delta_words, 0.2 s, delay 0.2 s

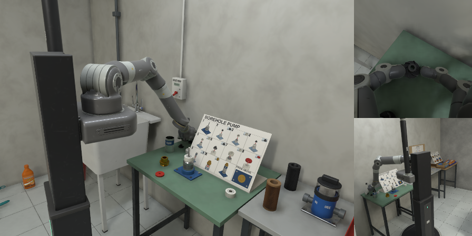R 121 639 1513, 30 71 64, 94 -9 -33, 27, tips 0 -26 157, 30 125 157, 0 24 160, -30 120 161. Base. Camera 659, 1 30 95, 100 -4 0

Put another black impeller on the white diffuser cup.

R down 1 tipaway 0 close 1t500502501i500500500m500498500r500505495
